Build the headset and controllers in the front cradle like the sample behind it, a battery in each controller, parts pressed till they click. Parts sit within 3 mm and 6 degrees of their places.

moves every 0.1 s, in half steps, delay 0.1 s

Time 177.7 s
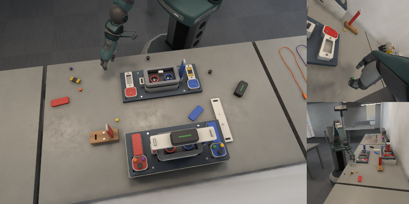C567 R449695382486599504452497413025t515519625i515575625m506543574e508584457

R467522506
hold
R497502503
hold
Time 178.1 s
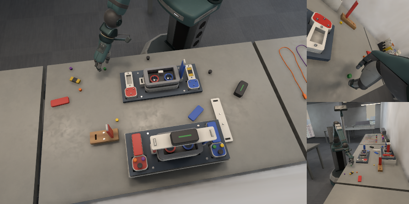C567 R445698382486599505450497413025t515519625i515575625m506543574e505586455

hold
hold
R502512501t500506500i500496500
R502526501
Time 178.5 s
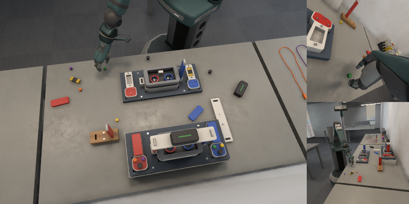C567 R445699383485599505450497413024t515520625i515574625m506543574e505587455

R500530500t500506500i500496500
R500526500t500505500i500496500
R500514500t500505500i500496500
Rt500505500i500496500
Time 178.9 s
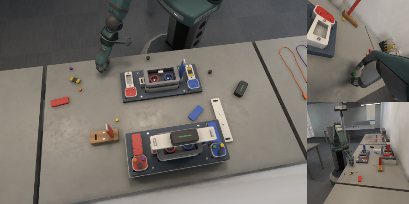C567 R445704383485599505450497413015t515526625i516569625m506543574e503589453

Rt500505500i499496500
Rt500506499i499496500
Rt501506499i500496500
Rt501505500i501495500
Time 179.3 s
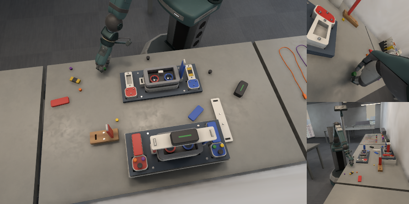C567 R445704383486599505450497413007t514531624i515565625m506543574e503589453

Rt501504500i501495500
Rt500504500i500495500
Rt500505500i500495500
Rt501502499i500499499
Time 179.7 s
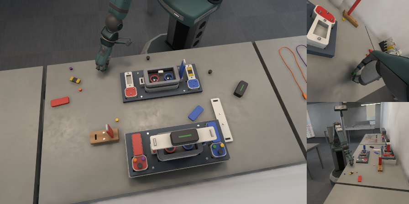C567 R445704383485599505450497413003t515534625i516560626m506543574e503589453

R503502499t501505498i501495498m500500499
R510492497500498500500t501509497i501492497m500500497
R521478496500496500500
R542462491500492500500m500500497
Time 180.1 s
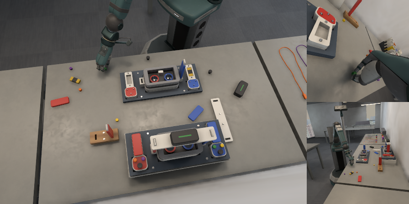C567 R447702382485599505451497413001t515535624i516559625m506544572e505587454

R564452487500488500500t501505499i501495499m500500497
R585442483500484500500t500503499i500497499m500500497
R598436482500482500500m500500497
R605432480500480500500m500500497
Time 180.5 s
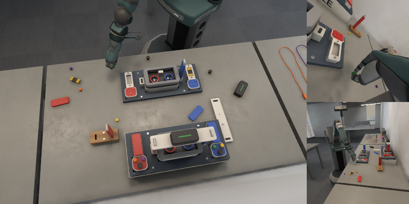C567 R463690379484599503461497408002t515535624i516560625m506544569e516580460

R610432478501480498500t501505499i501496499
R614434475501478498500i501495499
R614436475501476498500t501506498i501494498m500500498
R616438476501476498500t501507498i501493498m500501498
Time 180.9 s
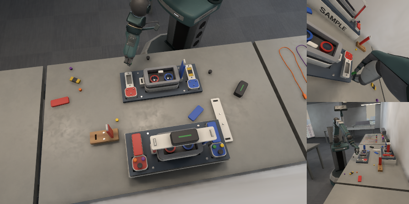C567 R485677375484599501476497403002t515535624i516560625m506544567e527573468

R618440477501476498500t500507498m500501497
R620442476500474500500
R623446475500474500500m500500498
R625452475501474498500
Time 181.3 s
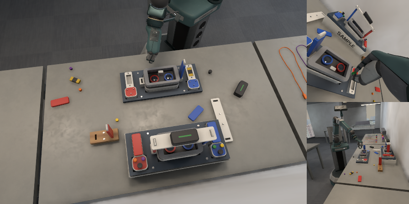C567 R509664370484599498494497400002t515535624i516560625m506545564e535571475

R627456474501474498500
R628466472500472500500
R630480473500472500500
R626510476501474498500
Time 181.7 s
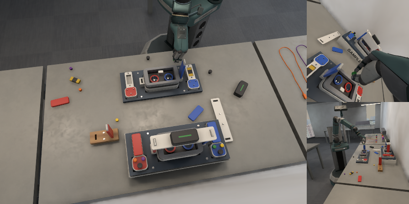C567 R534657365485599495514497401002t515535624i516560625m507545563e539570476

R615542478499478497500
R580580485498484499500
R542610491
R518616499
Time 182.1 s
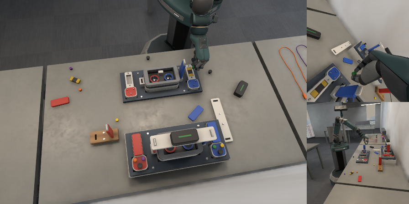C567 R551675361486599493526497403002t515535624i516560625m507545563e542573466

R508606501
R504582502500500500500t501506498i501494498
R502560501t500503499i500497499m500500501
R500532500t501503499m500500503
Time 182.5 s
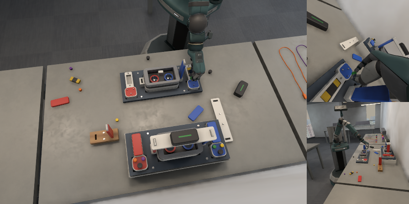C567 R551691361486599494526497403002t515535624i516560625m507545563e543578456

R500510500
Rm500499503
hold
R500500500
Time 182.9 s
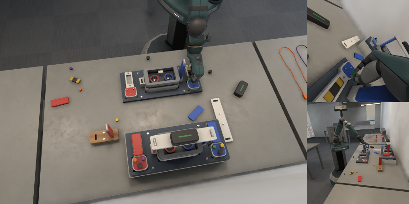C567 R551692361486599493526497403002t515535624i516560625m507544567e543578455

R499504502
R499510502501502498500
R499510502
R500508500
R500506500
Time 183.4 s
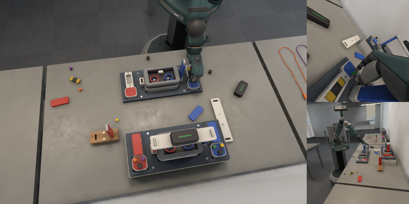C567 R551694362487599494525497403002t515535624i516560625m507544567e543579454

R500506500
R500506500
R498508499t499503499m500500501
hold
